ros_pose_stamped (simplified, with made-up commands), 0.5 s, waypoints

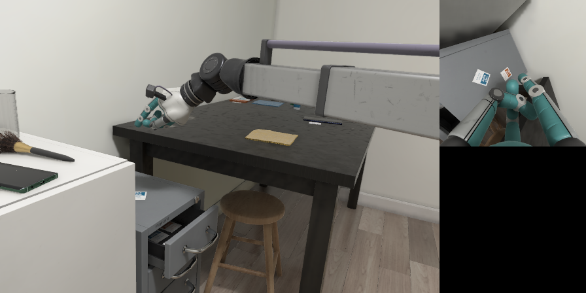R 612 772 195, 18 77 -61, 92 10 39, 24, tips 0 29 99, 13 13 155, 11 -7 122. Camera -188 486 399, 95 11 -28, 13 -99 6
pose: {position: {x: 0.6125, y: 0.7716, z: 0.1950}, orientation: {x: -0.537, y: -0.719, z: -0.403, w: 0.178}}
gripper: {position: 0.0240}
thumb: {thumb_x: 0.0000, thumb_y: 0.0288, thumb_z: 0.0994}
index: {index_x: 0.0130, index_y: 0.0125, index_z: 0.1553}
middle: {middle_x: 0.0112, middle_y: -0.0070, middle_z: 0.1217}

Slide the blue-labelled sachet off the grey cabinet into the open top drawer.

pose: {position: {x: 0.6124, y: 0.7710, z: 0.1388}, orientation: {x: -0.535, y: -0.717, z: -0.409, w: 0.182}}
gripper: {position: 0.0250}
thumb: {thumb_x: 0.0000, thumb_y: 0.0287, thumb_z: 0.1026}
index: {index_x: 0.0131, index_y: 0.0127, index_z: 0.1549}
middle: {middle_x: 0.0132, middle_y: -0.0077, middle_z: 0.1195}
